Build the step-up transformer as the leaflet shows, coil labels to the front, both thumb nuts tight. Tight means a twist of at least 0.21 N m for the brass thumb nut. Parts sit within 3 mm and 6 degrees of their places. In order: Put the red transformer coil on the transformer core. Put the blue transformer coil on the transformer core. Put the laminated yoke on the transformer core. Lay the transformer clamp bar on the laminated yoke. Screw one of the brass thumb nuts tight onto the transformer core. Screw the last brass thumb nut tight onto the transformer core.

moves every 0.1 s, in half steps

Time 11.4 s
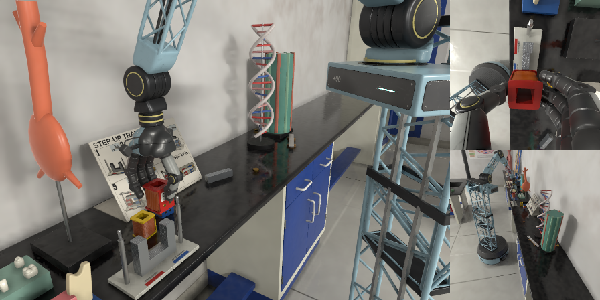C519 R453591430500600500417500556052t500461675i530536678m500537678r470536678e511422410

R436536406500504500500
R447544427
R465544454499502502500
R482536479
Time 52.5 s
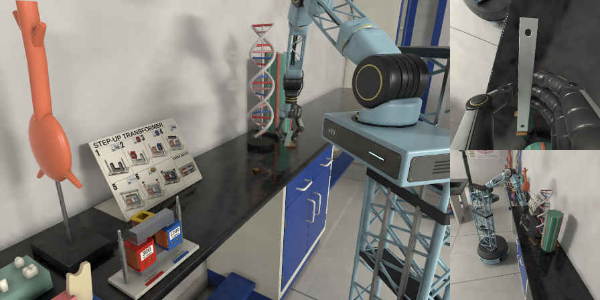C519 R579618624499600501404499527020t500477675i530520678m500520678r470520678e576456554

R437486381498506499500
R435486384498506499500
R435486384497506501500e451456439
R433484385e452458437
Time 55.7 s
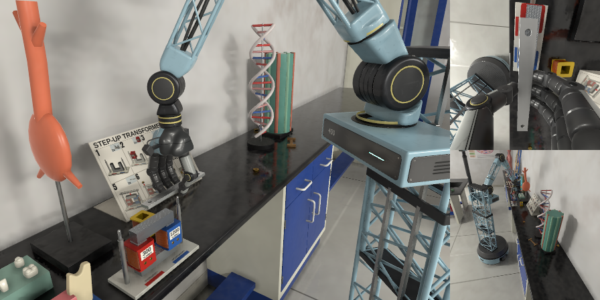C519 R463594443501600501417500556020t500477675i530520678m500520678r470520678e529430440

R432504408499504502500
R449512431
R466518456
R484514481499502502500
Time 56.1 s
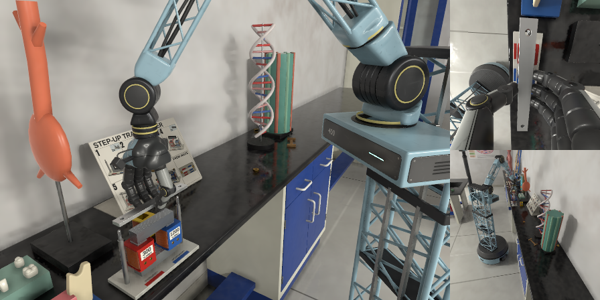C519 R452596428501600501418500557020t500477675i530520678m500520678r470520678e524436431

hold
hold
hold
hold
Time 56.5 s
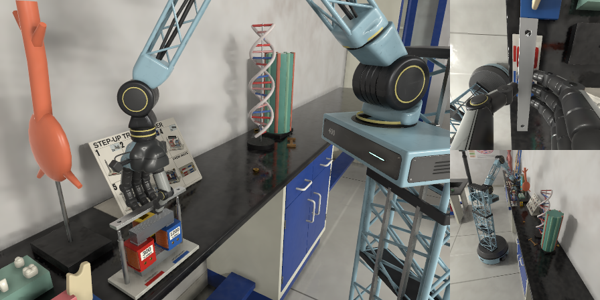C519 R451597427500600500419500558020t500477675i530520678m500520678r470520678e523437431

hold
R497506501
R494514501502500501500
R493518503
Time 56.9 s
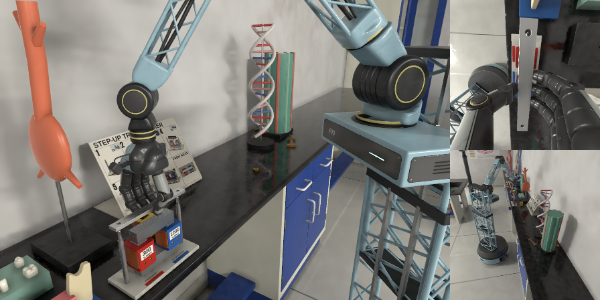C519 R450599427500600501419499558020t500477675i530520678m500520678r470520678e522438430

R497518501
R501516503
R502512501
R500506500
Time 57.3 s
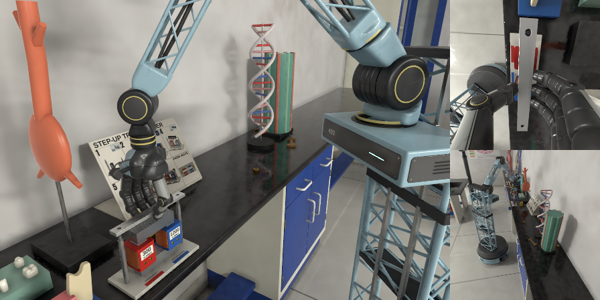C519 R450602427500600501419499558020t500477675i530520678m500520678r470520678e520440430

hold
R500500500
hold
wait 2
R500508500
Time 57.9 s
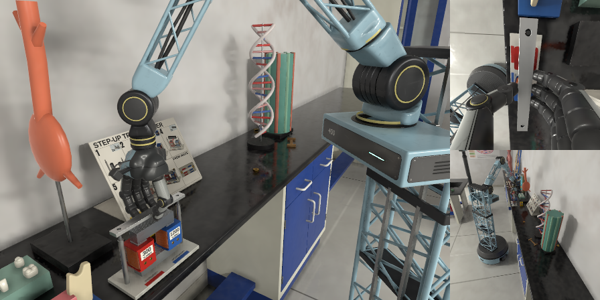C519 R450602427500600501419499558020t500477675i530520678m500520678r470520678e520440430

R500518500
R500524500501500503500
R500522500
R502512501
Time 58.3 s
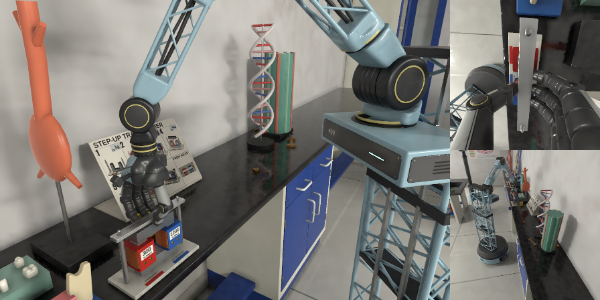C519 R450606427498600501419498558020t500477675i530520678m500520678r470520678e518442429

hold
hold
R503506499t500518493i500494498m500487496r500494498
Rt500510499i500505503m500498501r500502501
Rt500482508i500542506m500525507r500536507
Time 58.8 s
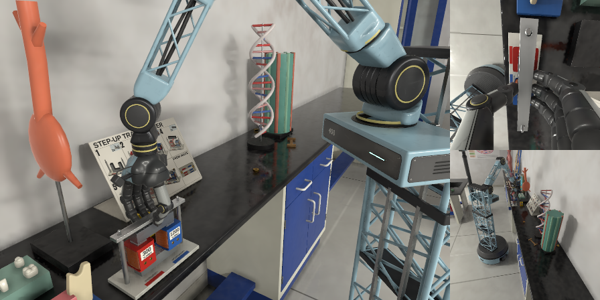C519 R450606427498600501419498558022t500477676i530524680m500522679r470523679e518442429

Rt500451507i500577496m500544505r500573498
Rt500435500i500584483m500560499r500592480
Rt500448495m500545495r500560480
Rt500470493i500526486m500529494r500528485
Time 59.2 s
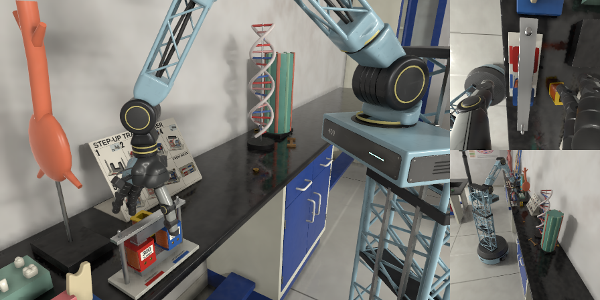C519 R450607427498600501419498558141t500418680i530611668m500582681r470612667e518443429

Rt500486495i500515489m500513496r500513490
Rt500492497i500512490r500512491
R500496500t500497498m500500499
R500482500t500502499m500496500
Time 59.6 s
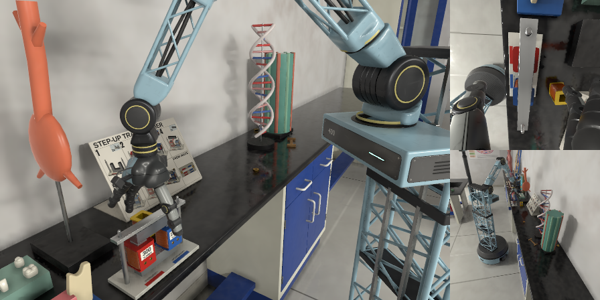C519 R450607427498600501419498558153t500409677i530624658m500589679r470624658e518443429

R501466503t500507499m500492499
R505458510t500509499m500490499
R514460523t500510499m500490499
R529472551t500509500m500490500
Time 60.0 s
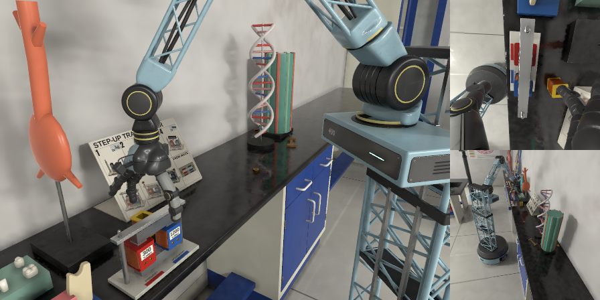C519 R452599430498600501419498558133t500420676i530625657m500576678r470623659e522438431

R542484580t500508500m500490500
R555498605499502497500t500507500m500489500
R560510615t500506500m500489500
R564520617t500507500m500489500
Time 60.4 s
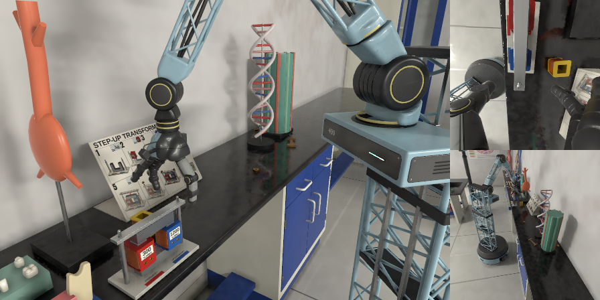C519 R463599451499600501419499559112t500428676i530625657m500563678r470623659e526432443

R564522617500502500500t500507499m500489500
R564524617500504500500t500508499m500489500
R565526618t500508500m500489500
R564528617t500509500m500488495
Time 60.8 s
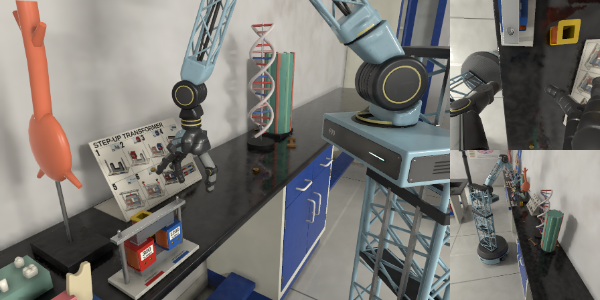C519 R476604475499600501420499560090t500437676i530625657m500550678r470623659e526431459

R565528616501502498500t500509500m500488490
R564528617t500510500m500489486
R564528617500502500500t500509500m500490487
R564528617500502500500t500509498m500496492
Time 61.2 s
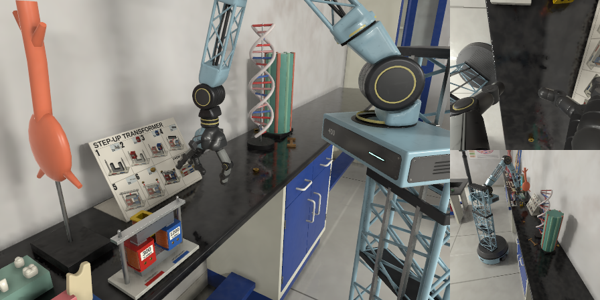C519 R489610499499600500420499561064t500447676i530625657m500534662r470623659e527433477

R565530616t500510493m500496496
R563530615500502500500t500511488m500497499
R563528615500502500500t500511485
R564528617t500510488
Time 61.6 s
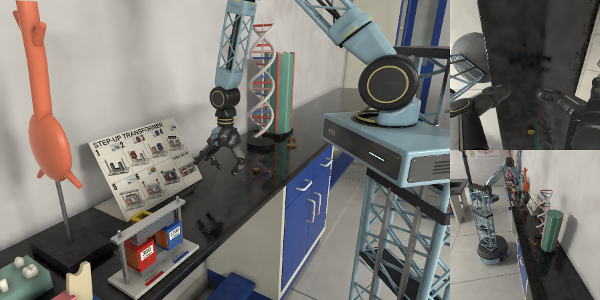C519 R502616522499600500421499561047t500462663i530625657m500531660r470623659e532436498

R564528617501502498500t500505498i500499501m500496499r500501499
R564528617t500503503i500494505m500489496r500499501
R565528616500502500500t500496501i500500501m500501500r500502498
R565528616t500500497
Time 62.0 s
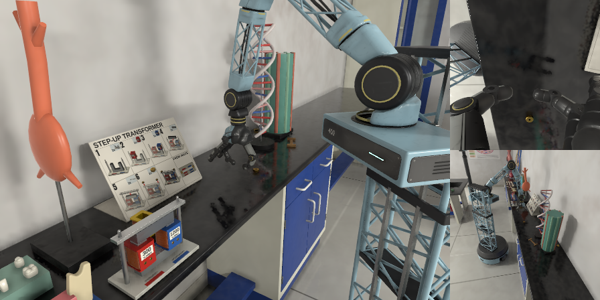C519 R514622546500600500422500562039t500464661i530622659m500527659r470622659e539442518

R565528616500502500500t500501497m500505502
R562526616t500503498m500503501r500503497
R563526615i500501499
R561524606502502501500m500501500
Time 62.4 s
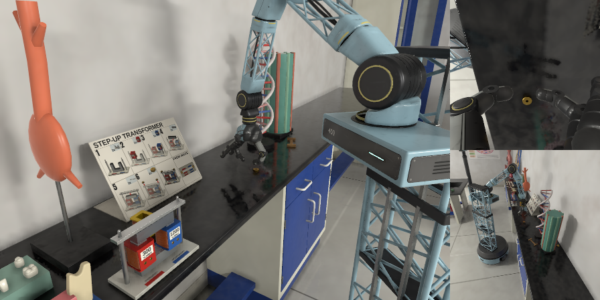C519 R527627570500600499422500563042t500466658i530624657m500531660r470622660e550449535

R554522595r500504496
R540518572
R528512550501502498500
R513506525
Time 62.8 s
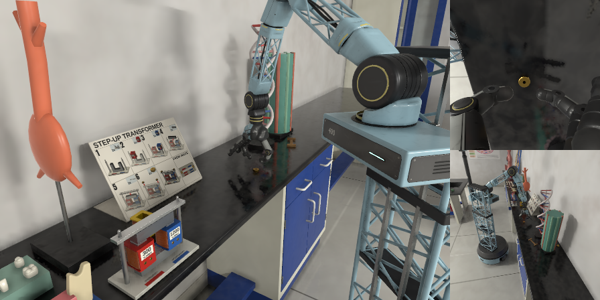C519 R535631583500600499423500564041t500467658i530625657m500531660r470622659e558454545

R505500508
hold
hold
R498516499
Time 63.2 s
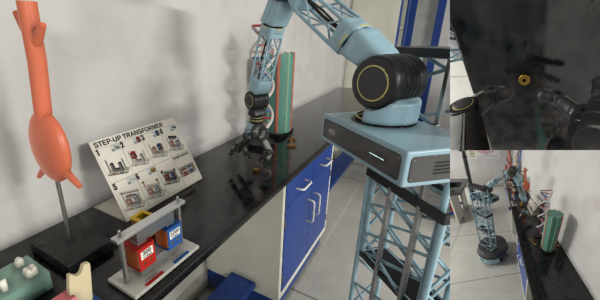C519 R535631584500600500423500564041t500467658i530625657m500531660r470622659e558455545

R498536499
R499556497
R499562497
R499554497
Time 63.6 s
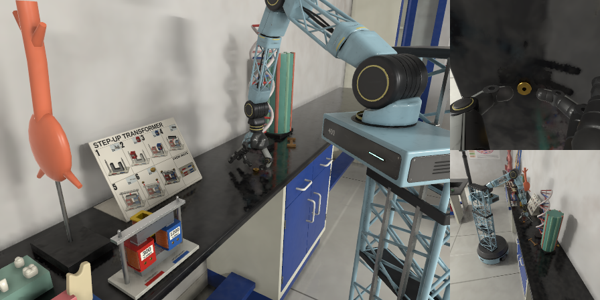C519 R535642583500600499423501564041t500467658i530625657m500531660r470622659e555462549

R498540499
R501522498
hold
Rr500503497
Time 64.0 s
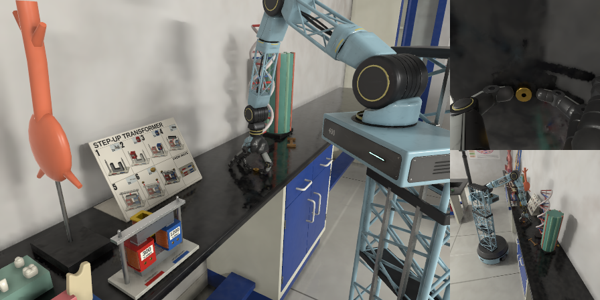C519 R535645583500600500423500564041t500467658i530625657m500531659r470622660e553467551

Rm500500501
Rt500502500m500499501
Rt500505501m500496501r500503497
Rt500505500
Rm500495500
Rt500503500m500495500
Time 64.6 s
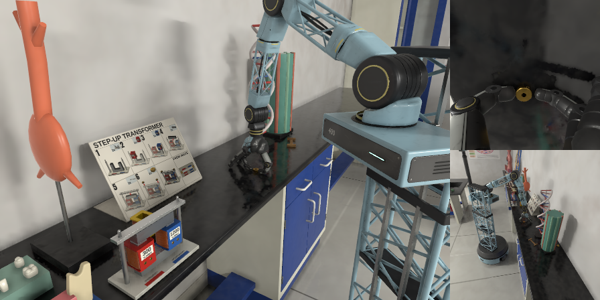C519 R535645583500600500423500564034t500471658i530625657m500528660r470621660e554466551

Rt500503500
Rm500496501
Rt500503501m500496501
Rt500503500m500496500
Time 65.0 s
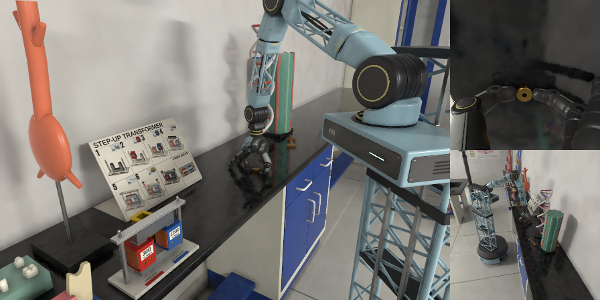C519 R535645583500600500423500564028t500473658i530625657m500523660r470621660e554466551

R498504499t500499500m500500501
R498502499t500501499i500499502m500498499r500503497
R498498499t500502499i500494505m500495498r500499500
R500490500t500504498i500493506m500493497r500495504
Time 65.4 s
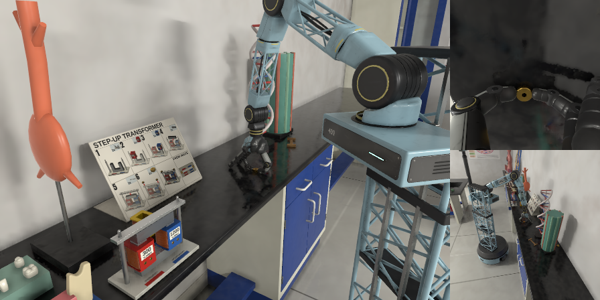C519 R534645583500600500423500564026t500473657i530620661m500522660r470619662e554466551

R501482498i500490509r500493506
R501476498t500505498i500493505m500493497r500493505
R500474500t500505499i500495504r500495503
R500470500i500494504r500496502
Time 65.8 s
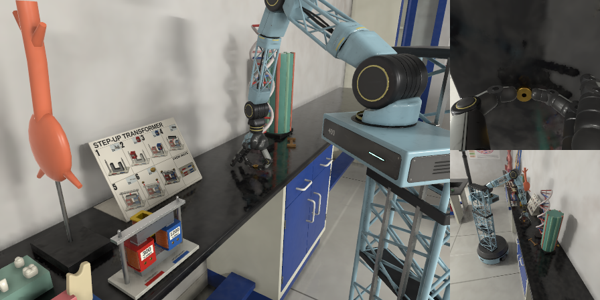C519 R535641583500600500423500564024t500474657i530611668m500521659r470609669e555463549

R500468500i500493504r500494504
R500468500i500496503m500493497r500492505
R500478500i500496502
Ri500496502r500497502
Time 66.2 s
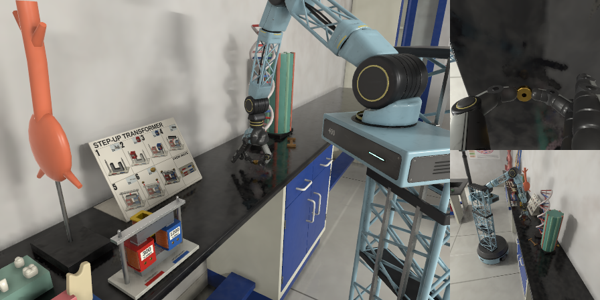C519 R535635583500600500423500564024t500474657i530605672m500521659r470602674e556458547

Rt500505498i500501499r500499501
hold
R499498497r500501499
R495486492500496500500r500503498
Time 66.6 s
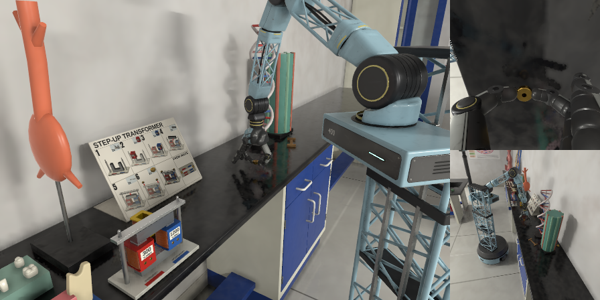C519 R535635583500600500423500564024t500474657i530603674m500521659r470602674e556458547

R492472483500490500500
R480462464500480500500r500499500
R469458440500470500500
R452456418500460500500
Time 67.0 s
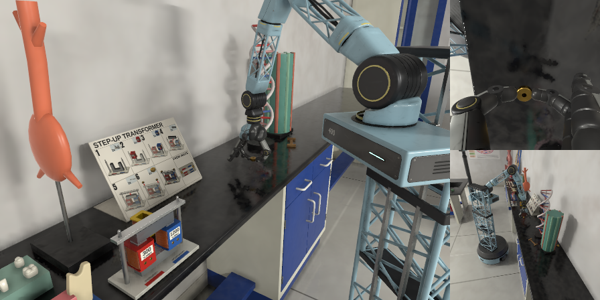C519 R530627574500600500414500550024t500474657i530603673m500521659r470602673e555452541

R445456402500452500500r500496502
R440458392500446500500
R438462391500444500500
R438466391500444500500r500497501
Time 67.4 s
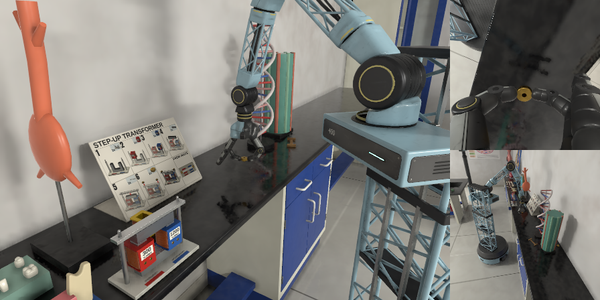C519 R518619553499600501401499515024t500474657i530603673m500521659r470599675e550442528

R438468391498444499500
R439468389498444499500
R437468390498442499500r500498501
R438472388500442500500
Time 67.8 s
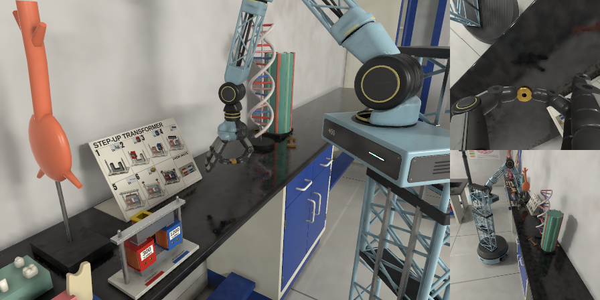C519 R505613530500600500403500474024t500474657i530603673m500521659r470596676e544436515

R438472388500444500500
R438474388500444500500
R437472390500444500500e485486456
R438474388498442499500e485490460
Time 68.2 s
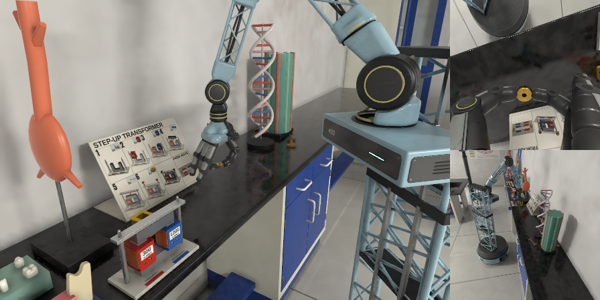C519 R493607507500600501421500438024t500474657i530603673m500521659r470595676e539432503

R438474388498442499500e484494462
R438474388500444500500
R438474388499444502500
R438476388497442501500
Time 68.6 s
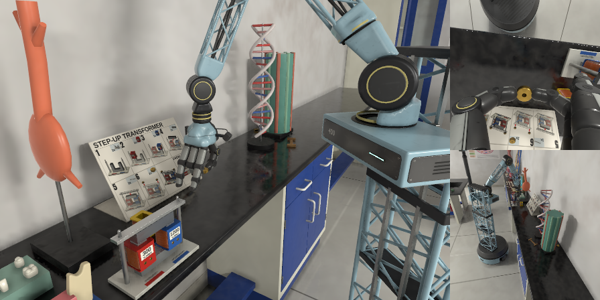C519 R480602485500600500453500412024t500474657i530603673m500521659r470595677e536431494

R437476390498442499500
R438478388500444500500
R436478387499444502500
R437478385499442502500
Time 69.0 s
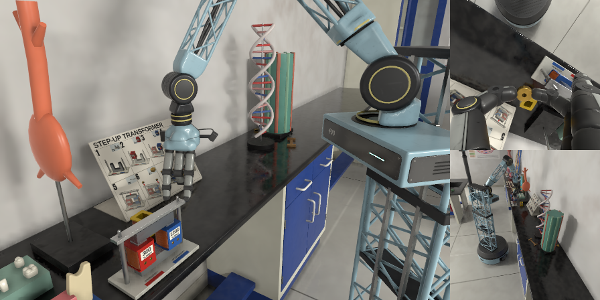C519 R467598462500600500492500400024t500474657i530603673m500521659r470595677e530433488

R437480390500442500500
R438480388500442500500
R437482385499444502500
R436482387499444502500
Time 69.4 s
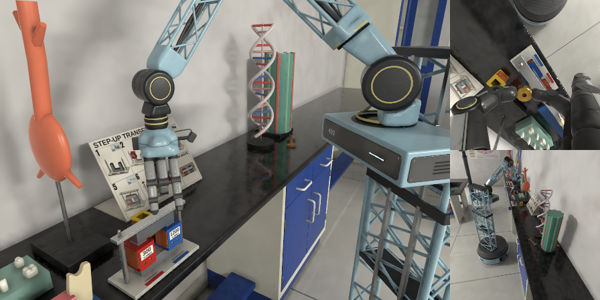C519 R455594439500600500532500405024t500474657i530603673m500521659r470595677e522439482

R437486390500442500500
R438490388500442500500e447552476
R438496391499444502500
R447502403499452502500
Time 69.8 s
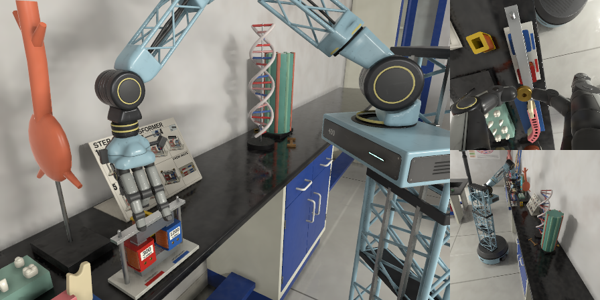C519 R442592417500600500567500426024t500474657i530603673m500521659r470595677e511449477

R458510420499460502500
R470518446499474502500
R481522470499484502500
R493516489
